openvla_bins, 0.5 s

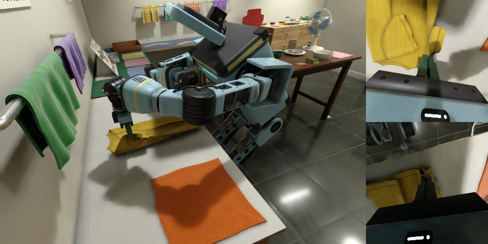R 50 0 920, 13 93 35, 32 30 -90, 4. L -221 51 789, 6 82 57, 33 52 -79, 4. Base. Camera 1349, -5 -82 -56

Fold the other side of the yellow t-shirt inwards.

125 119 135 126 128 128 0 116 107 153 128 128 128 9 128 128 128
